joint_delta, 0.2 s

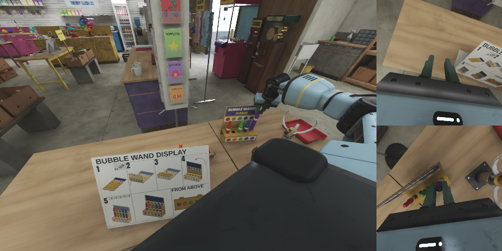R joints 73 86 -62 73 -101 71 36, 411 -731 213, 20 -23 -95, -74 -67 0, 16. L joints 61 73 -25 134 -106 85 37, 430 318 359, 59 -16 -79, -26 -97 0, 27. Torso joints 486. Base. Head -33 41. Camera 126 -46 637, 63 -41 -66, -55 -84 0

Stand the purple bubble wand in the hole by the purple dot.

R495497497497499492501484 L500499499499499500500500 B500500500
